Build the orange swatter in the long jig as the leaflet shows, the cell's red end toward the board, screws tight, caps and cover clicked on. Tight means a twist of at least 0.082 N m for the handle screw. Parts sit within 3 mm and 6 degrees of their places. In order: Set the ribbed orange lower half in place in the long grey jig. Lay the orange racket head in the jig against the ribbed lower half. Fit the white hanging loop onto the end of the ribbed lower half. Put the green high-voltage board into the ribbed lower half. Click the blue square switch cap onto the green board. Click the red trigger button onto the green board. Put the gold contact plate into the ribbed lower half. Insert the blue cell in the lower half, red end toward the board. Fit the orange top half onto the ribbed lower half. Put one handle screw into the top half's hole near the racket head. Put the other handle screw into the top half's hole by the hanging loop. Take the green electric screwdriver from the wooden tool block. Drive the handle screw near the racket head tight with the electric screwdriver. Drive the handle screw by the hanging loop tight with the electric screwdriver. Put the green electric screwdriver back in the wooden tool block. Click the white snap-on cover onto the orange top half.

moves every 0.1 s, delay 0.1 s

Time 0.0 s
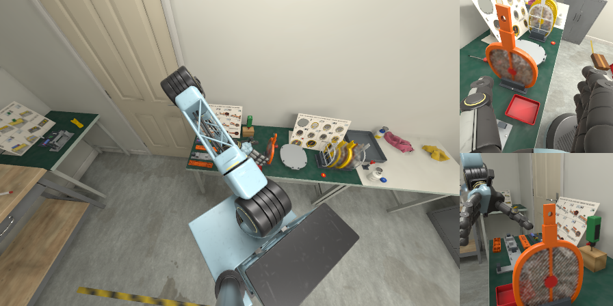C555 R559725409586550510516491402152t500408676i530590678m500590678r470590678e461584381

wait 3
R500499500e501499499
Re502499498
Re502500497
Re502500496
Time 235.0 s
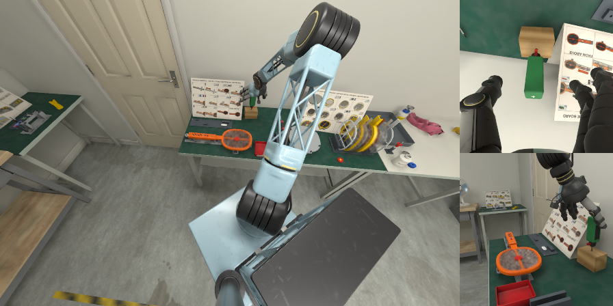C555 R550673495499584554400500498139t500417679i530612667m500580680r470607669e566541370

Rt500493498i500507494r500510493
Rr500506495
R499500500t500500499m500499500
R493504498498500500500t500505500m500495500
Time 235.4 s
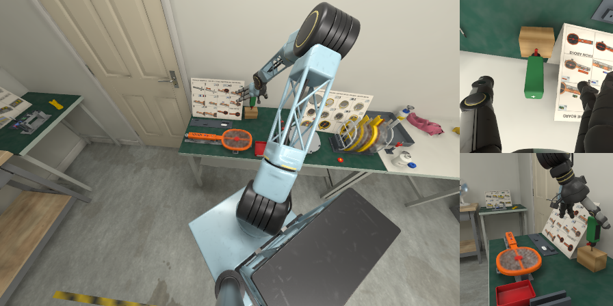C555 R550673495499584554400500498152t500408676i530621660m500590678r470623658e566541370

R487509496496501500500t500508500m500492500
R481513494495502500500t500509499m500491499
R478515492494502500500t500510499m500490499
R476517491493501500500t500509499m500490499
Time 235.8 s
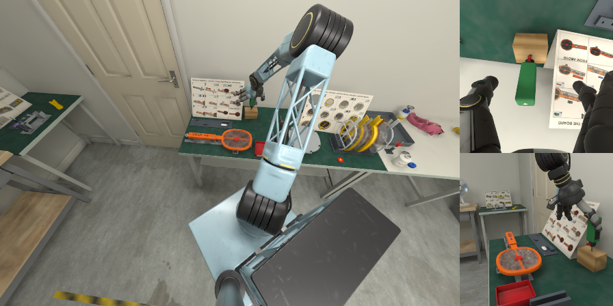C555 R545677493500587550400500500138t500418676i530621661m500579678r470620661e564542372

R476518492492501500500t500507500m500490500e496512511
R476518492492502501500t500506500m500490500e496512512
R475517492493502501500t500507500m500489500e493511512
R476516492493502500500t500507499m500489500e491511512
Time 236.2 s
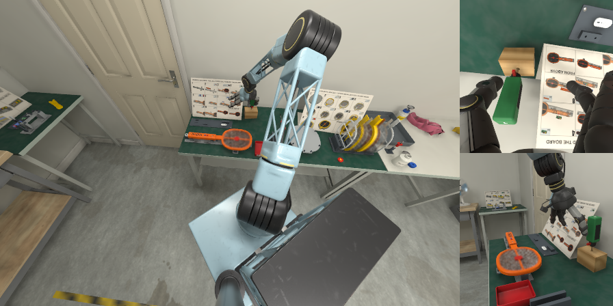C555 R535685490500592540400499502116t500427676i530621661m500566678r470620661e561546377

R476518492493502500500t500508499m500489500
R476517492493502500500t500508500m500489500
R476517491493502500500t500508500m500489500
R475517492493501500500t500509500m500489495
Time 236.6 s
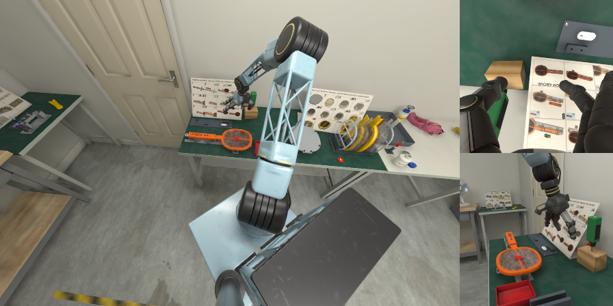C555 R525692486501595531400499505094t500435676i530621661m500552678r470620661e557551382

R476518492493501500500t500509500m500489490
R476518492492502500500t500510500m500489486
R476517492493502500500t500509500
R475518491493502500500t500509497m500496493
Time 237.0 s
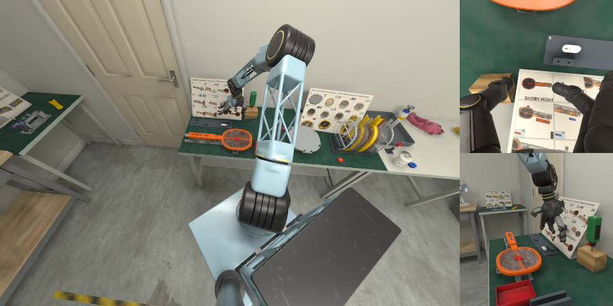C555 R516698483501597523400500507071t500444676i530621661m500538668r470620661e552556387

R477517492493502500500t500510491m500497496
R476517492493502500500t500511487
R476517493493502500500t500511485
R476518492493501500500t500507495m500497499r500504496
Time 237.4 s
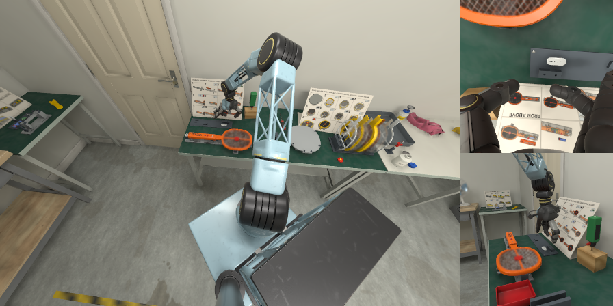C555 R505706479502599511401501510050t500459666i530621661m500533660r470620661e546563392

R477518492493501499500t500506501i500501499m500487495r500501499
R479518492494501499500t500497501i500504496m500501500r500505496e489520512
R482517494495502500500t500499496
R490516496t500500496r500505496
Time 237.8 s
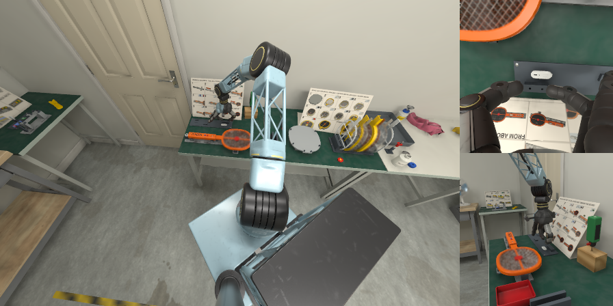C555 R496714476503600502401503512041t500464661i530620661m500528658r470620661e541571398

R495514498t500499499m500505502r500504496
R498508500500500500500t500495506m500506507r500502498
hold
Rt500497504
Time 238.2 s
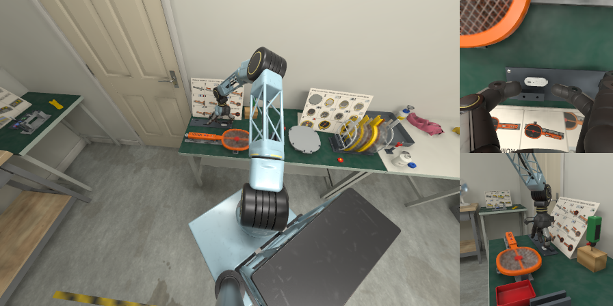C555 R494719475503600500401503513053t500461662i530620661m500537664r470624657e539576400

Rt500499501m500501501
hold
hold
hold
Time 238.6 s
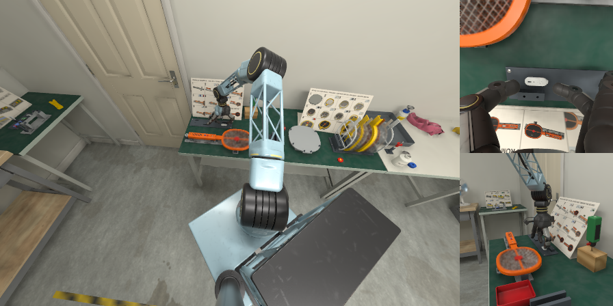C555 R494719475503600500401503513056t500459665i530620661m500539666r470625657e539576400

Rt500499500
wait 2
R501506501499499500500t500504494m500496495
R501513502t500505493m500495493
R500516502m500495495
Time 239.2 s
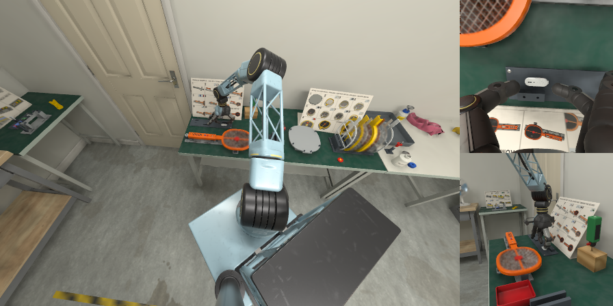C555 R494720476503600499401503512052t500461662i530620661m500536664r470625657e539577400

R499513501t500502497m500496498
R500508500m500495500
Rt500501501m500495500
Rt500502501m500495500
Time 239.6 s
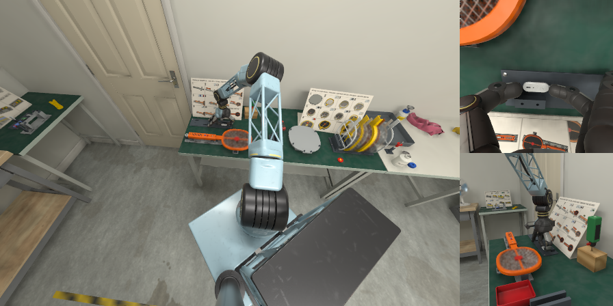C555 R494725476503600499401503512043t500464657i530620661m500530660r470625657e539581402

Rt500503501m500495500
Rm500495500
Rt500503500m500499499
Rt500504499i500503497m500496498r500497502
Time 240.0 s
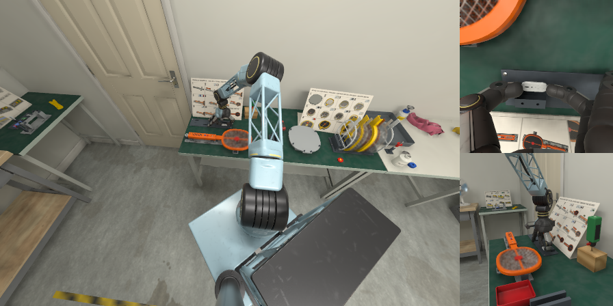C555 R494725476503600499401503512038t500465658i530620661m500527661r470625657e539581402

Rt500506498i500499501m500493497r500493506
Rt500506498i500495504m500492497r500493506
Rt500507498i500493505m500491497r500492506
Ri500493505r500492506
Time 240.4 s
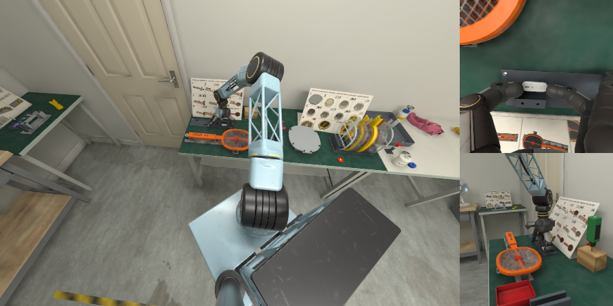C555 R494725476503600499401503512037t500466658i530616664m500526660r470618662e539581402

Ri500492505r500492506
Ri500492505r500492505
Ri500492505r500492505
Ri500492505r500492505
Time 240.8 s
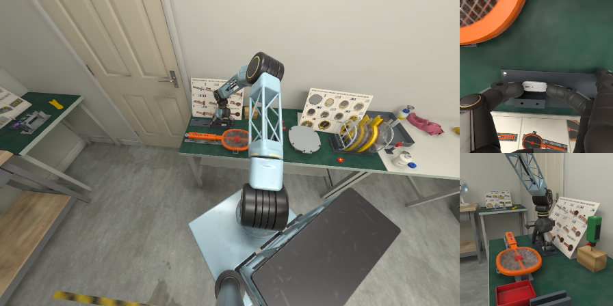C555 R494724476502600500401502512037t500467658i530609669m500527660r470610668e539581402

Ri500492504r500492505
hold
Ri500494503r500492505
Ri500492504
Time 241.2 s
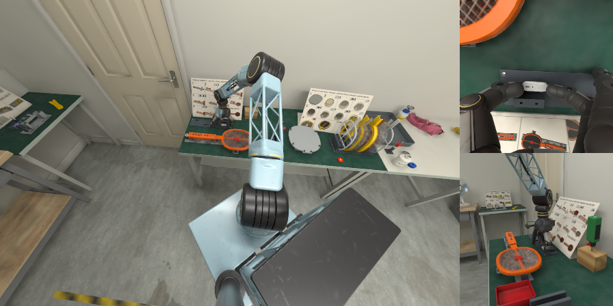C555 R494724476501600500401501511037t500467658i530604672m500527660r470607670e539581402

hold
R502500499i500492504r500495503
R501488498
R500473497502500499500i500493503
R496460492505500500500
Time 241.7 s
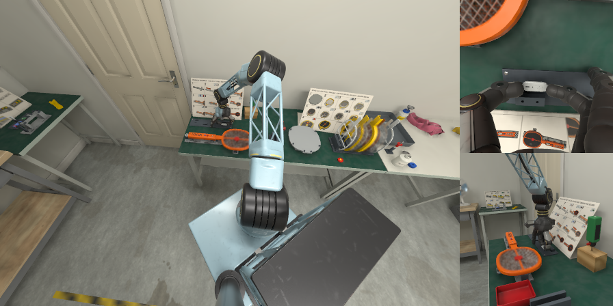C555 R494721475502600500401502512037t500467658i530597675m500527660r470603673e540579401

R493455485508500501500
R487461475507500501500
R483471467505500501500e495459475
R479484461502500501500
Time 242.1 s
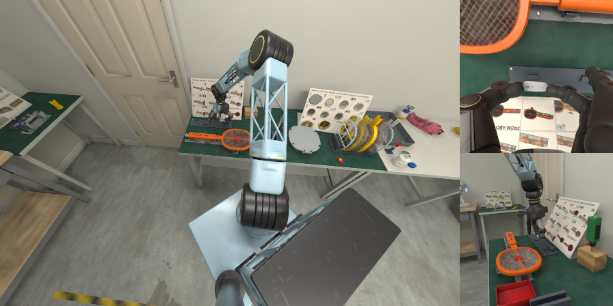C555 R490705468500600510401499512037t500467658i530595676m500527660r470602674e538561392

R477492458500499501500
R476497456499499501500
R475499456
R477504458495500500500
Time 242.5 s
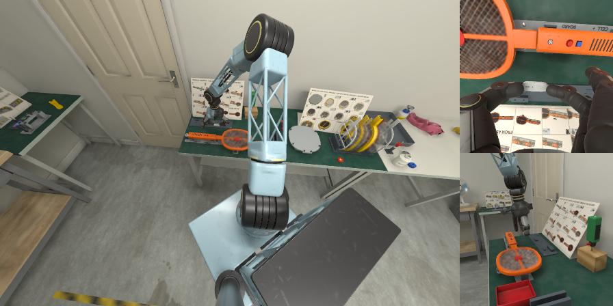C555 R481702451499599511401498511037t500467658i530595676m500527660r470602674e533549384

R478510462492500498500
R485519474491499498500
R491522486493499498500
R497515495495500499500
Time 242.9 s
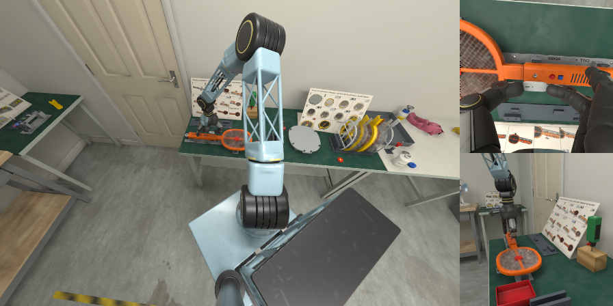C555 R473707438501600503401501510037t500467658i530595676m500527660r470602674e527549384

hold
R500500500
hold
hold
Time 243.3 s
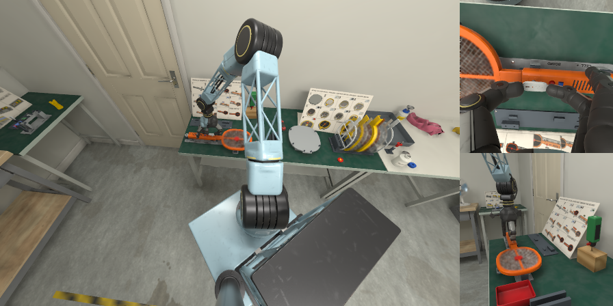C555 R472709437502600499401502510037t500467658i530595676m500527660r470602674e526552387

hold
R501504500
R501507500500501501500
R501506500
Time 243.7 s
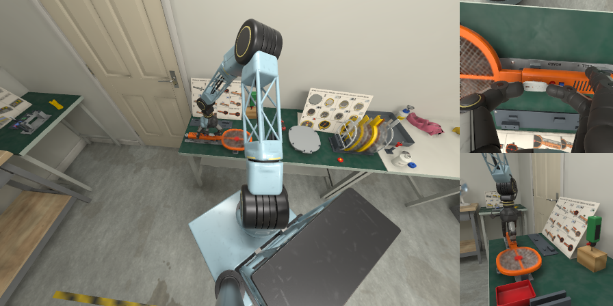C555 R473711437502600499401502511037t500467658i530595676m500527660r470602674e526553387

R501502500
R500500500501500500500
hold
hold
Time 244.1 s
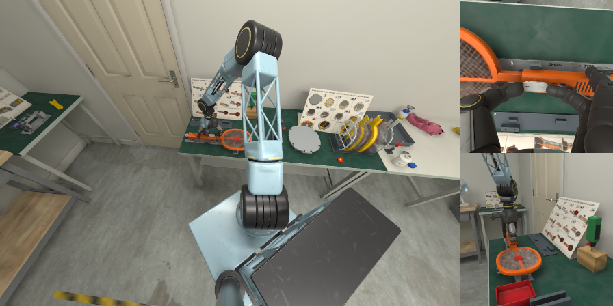C555 R473712437501600500401501511037t500467658i530595676m500527660r470602674e526554387

hold
R501503500
R501507500
R500509500499500500500e501508506
R500509500e501508506
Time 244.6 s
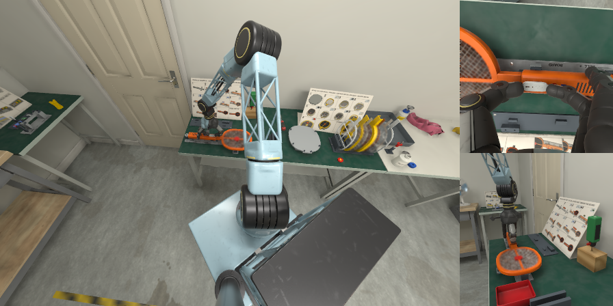C555 R473713437501600500401501511037t500467658i530595676m500527660r470602674e526554388

R500511499t500507497m500493498r500498501e499508505
R500513499e496509505
R500513499m500491498
hold
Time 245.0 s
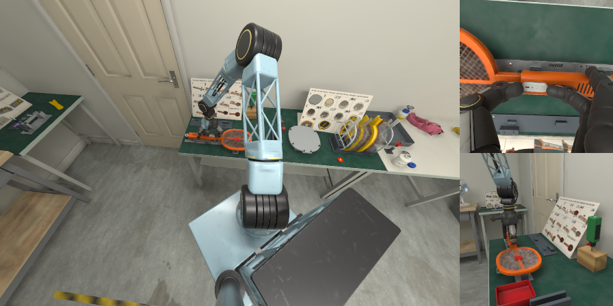C555 R473714438499600500401499511037t500466658i530595676m500527658r470602674e527556389

hold
R500507499
R500502499t500505499m500493499
R500500500t500502500m500498500r500499500
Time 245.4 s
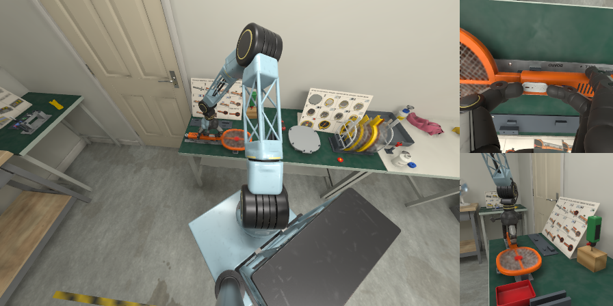C555 R473714437499600500401499511037t500466657i530595676m500527658r470602674e527555389

R500500500t500499500m500500499r500501500
R500499500m500501499r500501500
R500498499t500498499r500499500
R500498499500500499500m500502500r500501499
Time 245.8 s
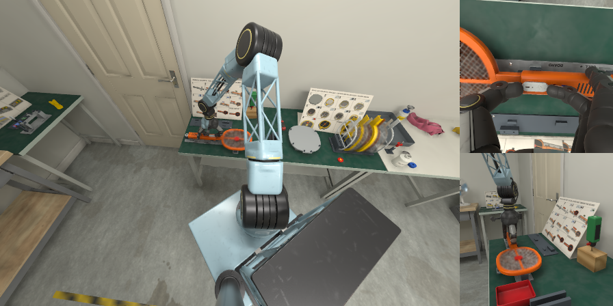C555 R473713437500600499401500511038t500466658i530595676m500527658r470603673e527555389

R500498500t500496500i500502499m500504500
Rt500494506i500510495m500508506r500507496
R500498500t500494509i500522487m500509509r500514491
R500494499t500497505i500521487m500507507r500515490
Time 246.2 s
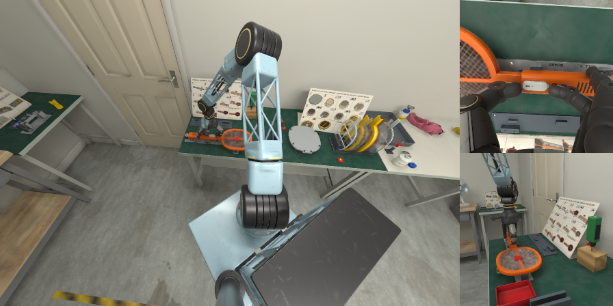C555 R473713437501600499401501511046t500462659i530598675m500532660r470604672e527555388

R500491499t500500502i500515490m500507506r500511492
R499493500i500509494m500507504r500507494
Ri500507495m500502501r500505496
Rr500505495
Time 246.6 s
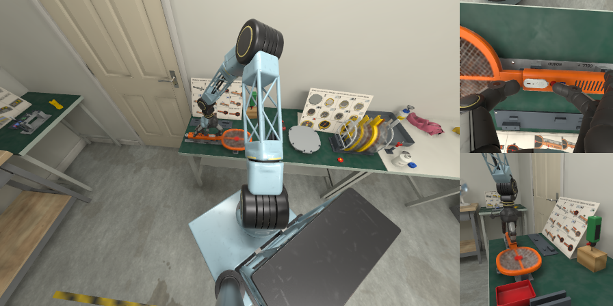C555 R473710437501600499401501511057t500459665i530620660m500540668r470619662e527553387

Rt500499500m500499499
Ri500501499
hold
R501498500t500498503m500502503
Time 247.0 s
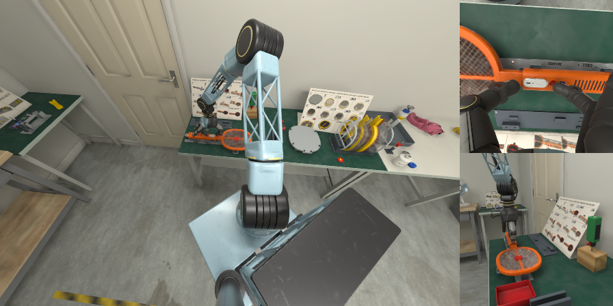C555 R473710437501600499401501511057t500459665i530624658m500539668r470624657e527553387

R501487498501500500500t500494508m500505508
R502475495504500501500t500491510m500508510e507479484
R505468488510500504500t500490508m500509507e513466472
R508468481515500506500t500491504m500509503e513457462
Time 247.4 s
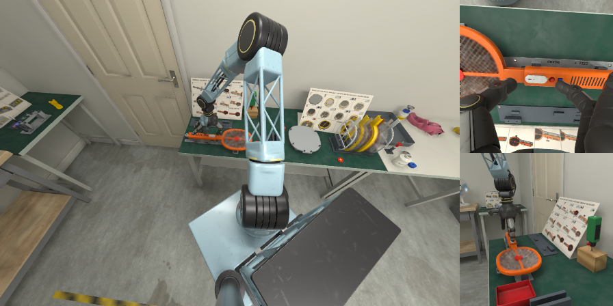C555 R473703436500600503401500511073t500451674i530623658m500547677r470624657e529549384

R508474478515500506500t500494501e504459461
R506480481513500505500e493466464
R506486484512500505500e480470465
R506487486511500504500e472473465
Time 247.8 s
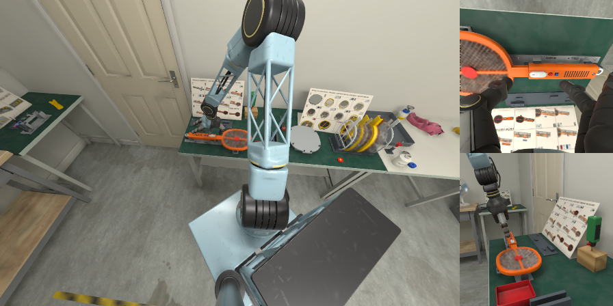C555 R476693429492597524401489510087t500443676i530623658m500554678r470624657e530533369

R504490489508500503500e471480472
R502494494505500502500e474488480
R502496495503500501500e478491484
R503496493502500500500e491494489
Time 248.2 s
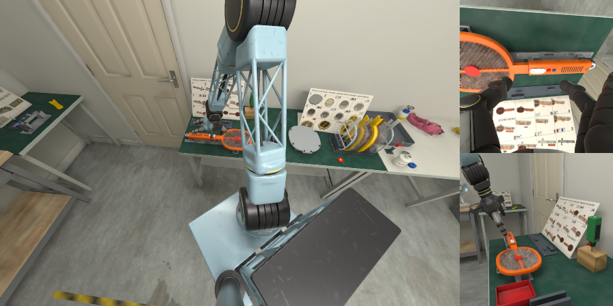C555 R478690425488593534402484509088t500443676i530623658m500554678r470624657e519524357

R503496493503500500500e505496495
R503497495504500501500e513498499
R501496497504500502500e512498499
Re507499499
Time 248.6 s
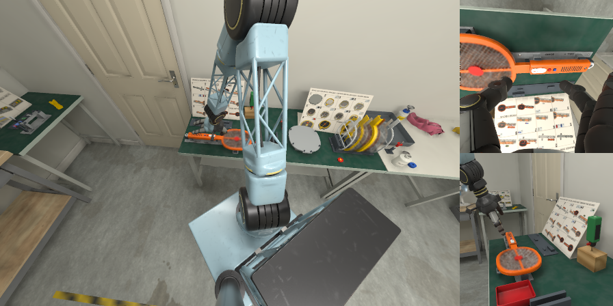C555 R479688422487592538402482508088t500443676i530623658m500554678r470624657e519522354

hold
hold
hold
hold
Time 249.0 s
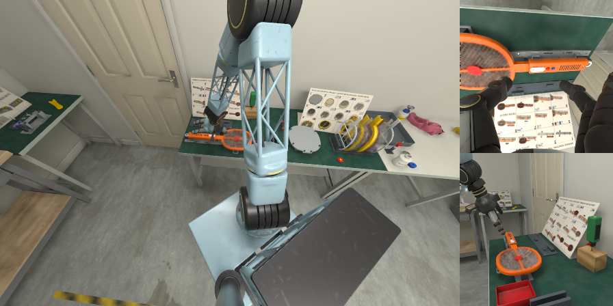C555 R478687422486591539402481508088t500443676i530623658m500554678r470624657e521522354

hold
hold
hold
hold
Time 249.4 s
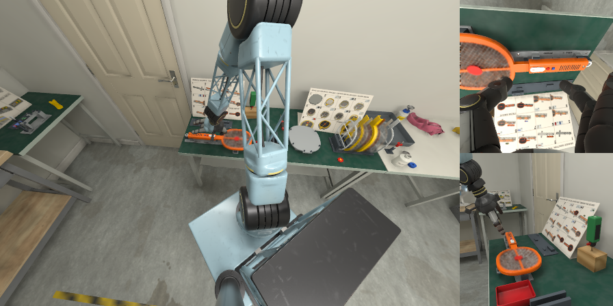C555 R478687422486591539402481508088t500443676i530623658m500554678r470624657e521522354

hold
hold
hold
hold
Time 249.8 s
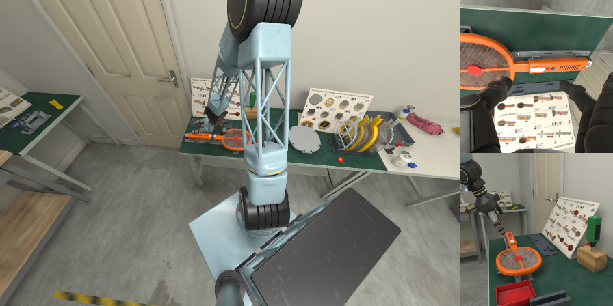C555 R478687422486591539402481508088t500443676i530623658m500554678r470624657e521522354

done
